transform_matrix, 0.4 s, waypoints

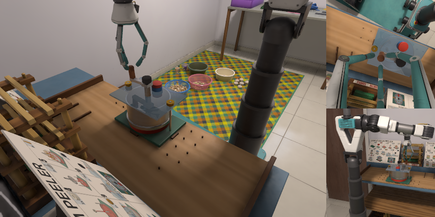R 424 -370 252, 1 0 -100, 15 99 0, 38, tips 0 -25 199, 22 13 199, -22 13 200. Base. Camera 866 172 567, -60 -53 -60, -65 76 -2
matrix: -0.988 0.154 0.006 0.424 0.154 0.988 -0.003 -0.370 -0.006 -0.002 -1.000 0.252; gripper: 0.038; thumb: 0.000 -0.025 0.199; index: 0.022 0.013 0.199; middle: -0.022 0.013 0.200
base: 0.000 0.000 0.000

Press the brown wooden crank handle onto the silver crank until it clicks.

matrix: -0.988 0.154 0.006 0.425 0.154 0.988 -0.002 -0.371 -0.006 -0.001 -1.000 0.254; gripper: 0.020; thumb: 0.000 -0.014 0.199; index: 0.013 0.008 0.199; middle: -0.012 0.007 0.200
